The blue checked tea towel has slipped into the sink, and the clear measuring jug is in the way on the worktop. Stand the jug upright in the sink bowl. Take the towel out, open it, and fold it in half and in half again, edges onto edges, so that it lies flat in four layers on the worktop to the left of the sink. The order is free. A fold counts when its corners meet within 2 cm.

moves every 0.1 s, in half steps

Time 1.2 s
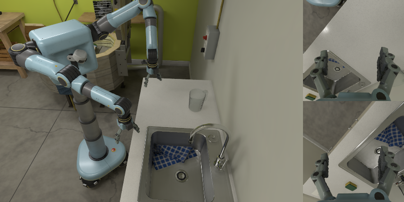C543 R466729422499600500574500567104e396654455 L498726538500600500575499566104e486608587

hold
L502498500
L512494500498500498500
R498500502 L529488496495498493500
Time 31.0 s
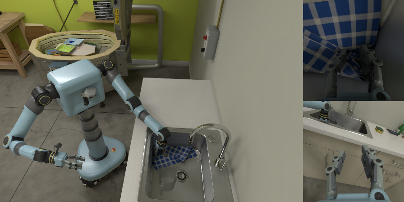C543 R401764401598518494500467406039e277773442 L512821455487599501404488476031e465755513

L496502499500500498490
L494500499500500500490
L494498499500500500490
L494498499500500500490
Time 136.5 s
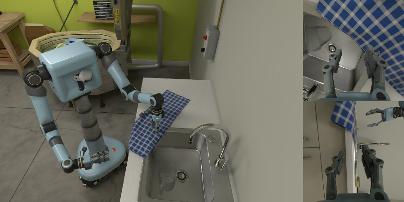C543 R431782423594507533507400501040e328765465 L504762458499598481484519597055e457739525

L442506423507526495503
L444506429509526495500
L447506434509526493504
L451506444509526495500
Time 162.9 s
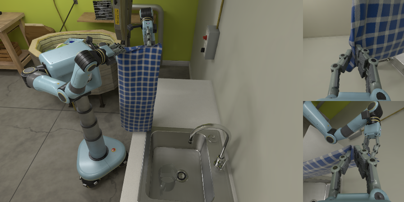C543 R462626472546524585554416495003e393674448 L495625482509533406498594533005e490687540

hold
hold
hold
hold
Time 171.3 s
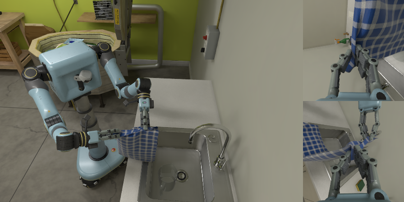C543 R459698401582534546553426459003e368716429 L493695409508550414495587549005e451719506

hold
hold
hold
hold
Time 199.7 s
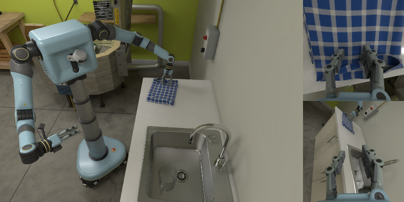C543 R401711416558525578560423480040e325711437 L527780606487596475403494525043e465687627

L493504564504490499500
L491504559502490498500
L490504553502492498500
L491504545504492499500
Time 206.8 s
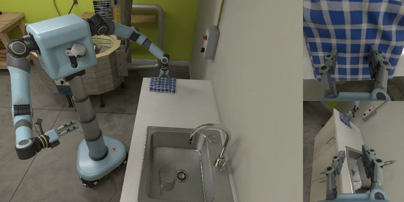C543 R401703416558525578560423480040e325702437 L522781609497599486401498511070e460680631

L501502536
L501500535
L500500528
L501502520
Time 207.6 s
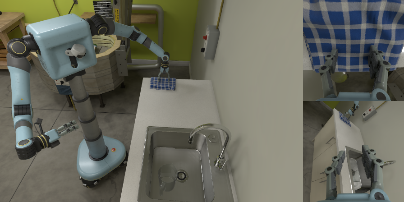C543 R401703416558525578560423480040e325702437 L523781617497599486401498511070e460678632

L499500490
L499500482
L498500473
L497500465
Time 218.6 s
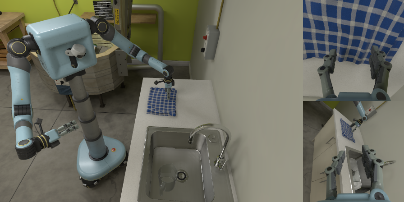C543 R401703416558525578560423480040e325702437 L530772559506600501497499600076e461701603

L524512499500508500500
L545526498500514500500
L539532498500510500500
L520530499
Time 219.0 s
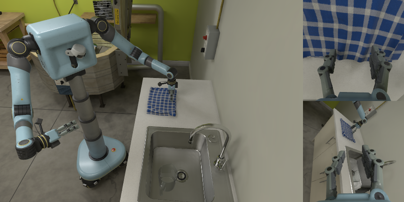C543 R402703416558525578560423480040e325702437 L537777559505600500504500600076e464702596

L506526499
L500520500
L498514500
L500508500500500500506
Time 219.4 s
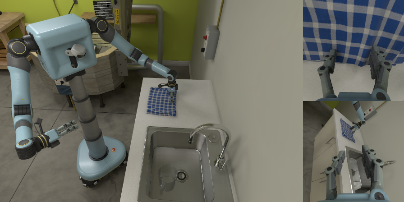C543 R401703416558525578560423480040e325702437 L538781559506600500504500600076e464703592

L501504504
L501504508500500500510
L499504510
L499504508500500500505
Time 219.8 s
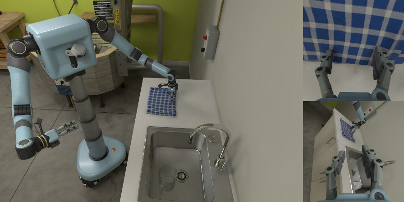C543 R401703416558525578560423480040e325702437 L538782560506600500504500600089e465702592

L499504508
L499504506500500500506
L499504508
L499504506
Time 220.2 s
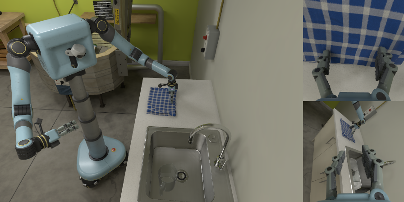C543 R401703416558525578560423480040e325702437 L538782562506600500504500600097e464702593

L499502504
L499502504
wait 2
L500484502
L499464504500502500496
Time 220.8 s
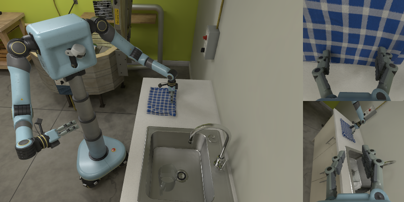C543 R401703416558525578560423480040e325702437 L538781562506600500504500600097e464702594

L502450516498512498500
L502452531495524493492
L504462545494536489500
L502474555492546487495
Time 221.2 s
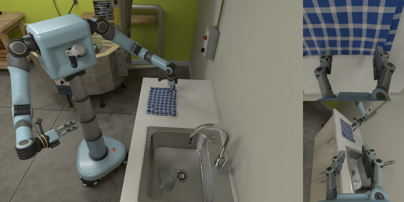C543 R401703416558525578560423480040e325702437 L538772568510599496521501598089e464696608

L503480563488556486500
L504484569488562484495
L504488571488564482500
L504494571486564482495
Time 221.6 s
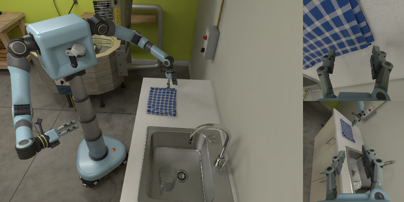C543 R401703416558525578560423480040e325702437 L539768582517597482562504578079e463682626

L504502571486564482500
L504508569488564482495
L505516563490562482500
L504522557490556484500
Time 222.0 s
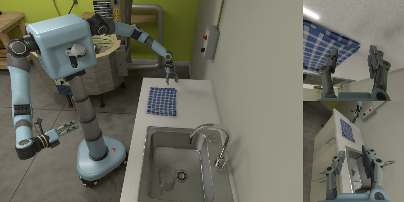C543 R401703416558525578560423480040e325702437 L540770596517592464591499541069e463676631

L502526543492544487500
L500526528495532491500
L498516514499518496500
hold
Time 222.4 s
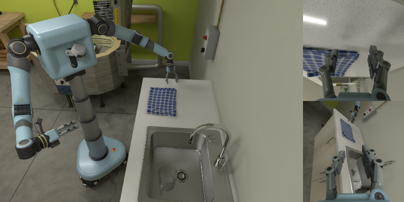C543 R402703416558525578560423480040e325702437 L540775603514589456598494517070e464684624

hold
hold
L501488496502490502500
L499478490503478505500
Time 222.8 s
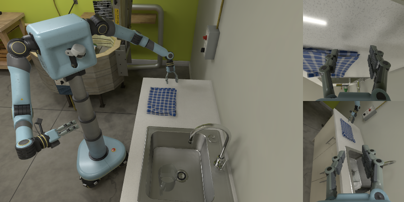C543 R401703416558525578560423480040e325702437 L540774603514589457598494520069e463682626

L498476484505470507500
L497482477505466509500
L501488468503462508500
L502494458505456511503
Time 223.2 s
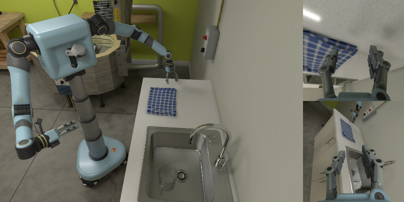C543 R401703416558525578560423480040e325702437 L540770598519592464590499544069e463676631

L504494446506450513500
L503496438506444515500
L506496430506442515500
L507498426508440515500
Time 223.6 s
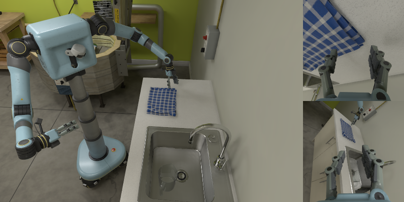C543 R401703416558525578560423480040e325702437 L541770585520595477566504575072e463681627

L508498428508440513500
L508500432508444513503
L505504436508446513500
L503508436508446513500
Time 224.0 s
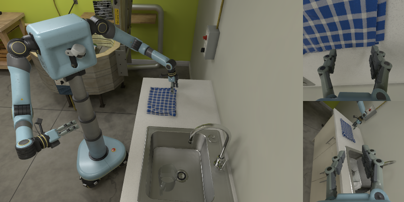C543 R401703416558525578560423480040e325702437 L542770571516598492527504596075e464693612

L503516438508446513500
L504520442506450513500
L503522454506458511500
L501522468505466507500
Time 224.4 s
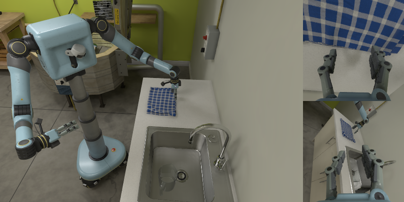C543 R401703416558525578560423480040e325702437 L543774558508600501490499599075e468700591

L498522484503476505500
L499520496502484502500
L500512502
L500504500500498500500
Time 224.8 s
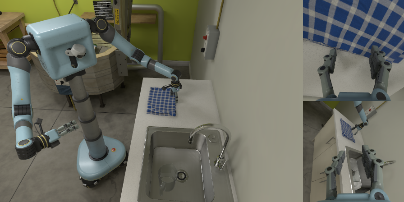C543 R401703416558525578560423480040e325702437 L543778556505600504476498597075e469700584

hold
hold
L500508502
L500516502
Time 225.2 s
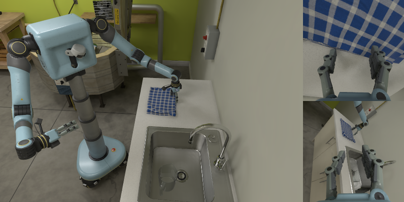C543 R401703416558525578560423480040e325702437 L544779556505600504476497597075e469700583

L500516500
L500512500
L500506500
L498504502502500500505
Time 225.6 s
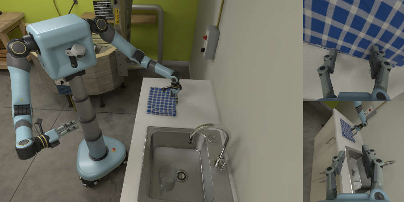C543 R401703416558525578560423480040e325702437 L544781556505600503476498597075e470700581

L499506506
L497506508500500500508
L497504508
L497504506500500500504
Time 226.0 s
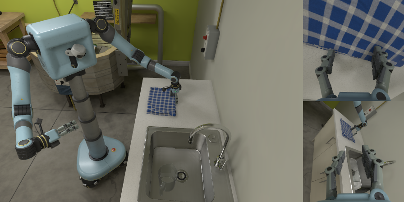C543 R401703416558525578560423480040e325702437 L544781557505600503476498597084e469700582

L497504508
L497504506502500502503
L497504506
L497504506
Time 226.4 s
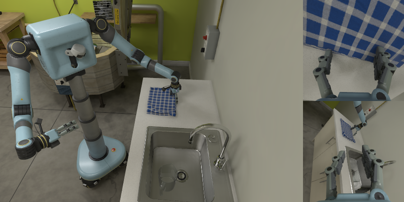C543 R401703416558525578560423480040e325702437 L543782558504600503476498597092e469700582

hold
hold
hold
L497504506502500500504
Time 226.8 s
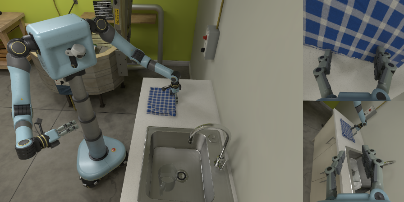C543 R401703416558525578560423480040e325702437 L543782558505600503476498597092e469700583

L497506508502500500507
L497506508
L497504504500500500504
L497506506
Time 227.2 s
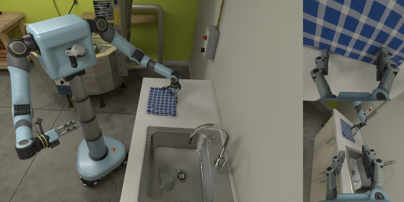C543 R401703416558525578560423480040e325702437 L543782559505600503476498597103e469700584

hold
hold
L499504504
hold
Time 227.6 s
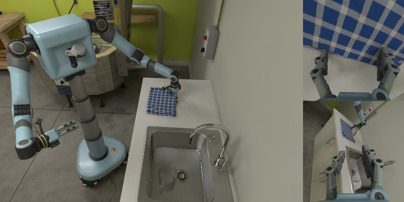C543 R401703416558525578560423480040e325702437 L543783560505600503476499597104e469700584

hold
L498504502
L498500502
L500490502
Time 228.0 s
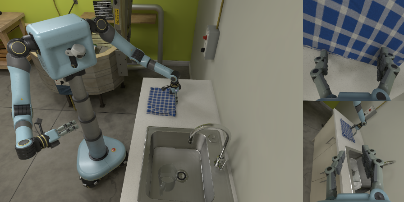C543 R401703416558525578560423480040e325702437 L543782560505600503476499597104e469700585

L502480498502500500490
L503476492502500500488
L504480486502500500475
L507488483
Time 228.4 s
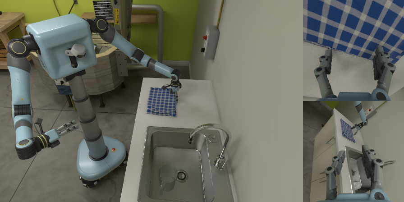C543 R401703416558525578560423480040e325702437 L544778558505600504476497597084e469700585

L506498485500500500492
L503506490
L501512496
L500514500
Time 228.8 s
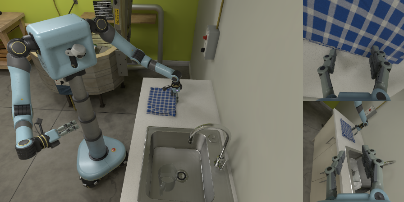C543 R401703416558525578560423480040e325702437 L544779556505600504476497597076e470700581

L500512500
L498510500
L498506502500500500504
L497506506
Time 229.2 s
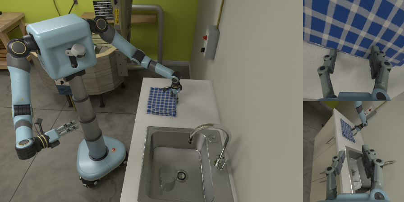C543 R401703416558525578560423480040e325702437 L545781556505600504476498597076e470700580

L497506508500500500508
L497506508
L499504508500500500504
L497506508
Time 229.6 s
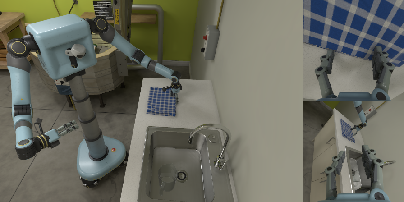C543 R401703416558525578560423480040e325702437 L544782557505600503476498597088e470700582

hold
L499504504
hold
L497504504
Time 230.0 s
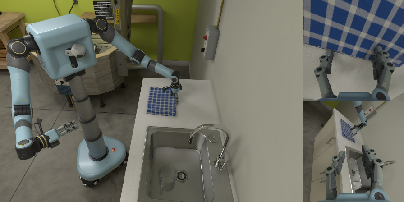C543 R401703416558525578560423480040e325702437 L544782557505600503476499597088e470700582

hold
hold
L499502504
L499484504
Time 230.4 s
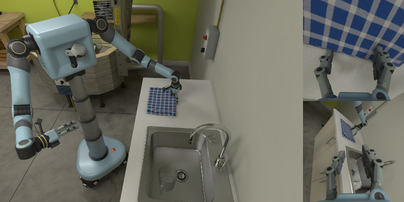C543 R401703416558525578560423480040e325702437 L544781558505600503476498597088e470700582

L499466506502502500500
L502454516498512498500
L502452531497524495497
L500464542495536491497
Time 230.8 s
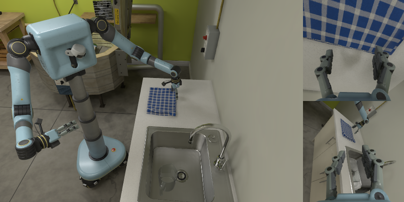C543 R401703416558525578560423480040e325702437 L544772562509600501489500599086e468699592

L497478546494544489496
L495484552492550489500
L494486556492554487500
L492490557492558485500
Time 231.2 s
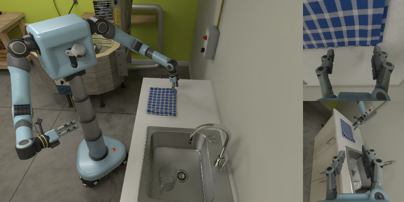C543 R401703416558525578560423480040e325702437 L543769573517598491528504596084e465693612

L491492559492560485496
L491492559492558487500
L494494558492556487497
L494500558492556487500
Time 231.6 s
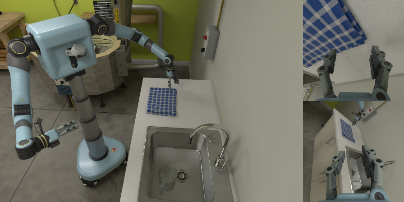C543 R401703416558525578560423480040e325702437 L542768586521595477567504574077e464680627

L494506556492556487497
L492510553492556485500
L493514551494556485496
L495516548494550487500
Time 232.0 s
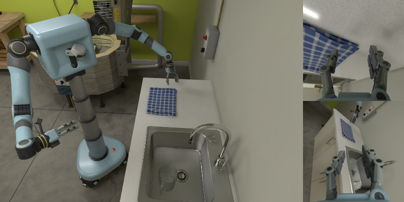C543 R401703416558525578560423480040e325702437 L540770597518591463591498541069e463676631

L496518540495544489500
L497522532497536492500
L499522522497528493500
L499514510498516498500
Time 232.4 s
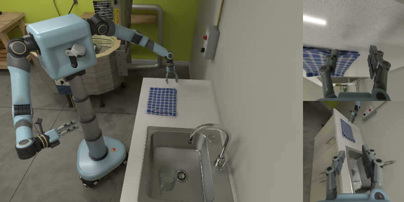C543 R401703416558525578560423480040e325702437 L540775603514589456598494518069e463683625

L497504504500506498500
hold
hold
L501490496504490503500
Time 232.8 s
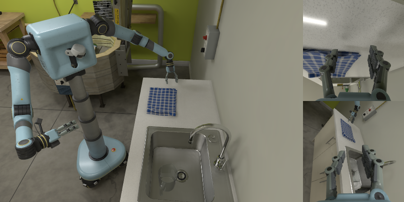C543 R401703416558525578560423480040e325702437 L540775603514589456598493517069e463683625

L501484492505480507503
L498484486505474509500
L501488482507470509506
L506494473507466509500
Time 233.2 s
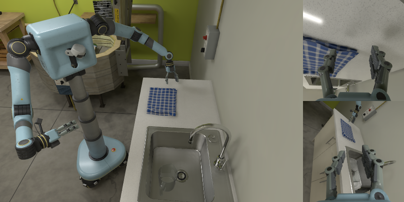C543 R401703416558525578560423480040e325702437 L540772600516592464593498537075e463679629

L514498462508460511503
L519500450510454516500
L527500441512448516503
L529500438512446516500
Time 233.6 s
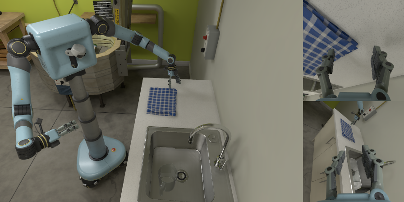C543 R401703416558525578560423480040e325702437 L545772589516596478574503568082e465684623

L527502437512448516500
L525510439512448516500
L523516439512448516505
L520520446512452514500
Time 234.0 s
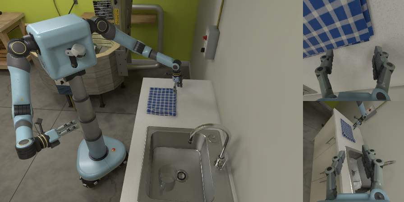C543 R401703416558525578560423480040e325702437 L551774576510599491541504591087e470693603

L514522458510460512500
L505522477509470507500
L499518494505482505500
L498510502504492503500
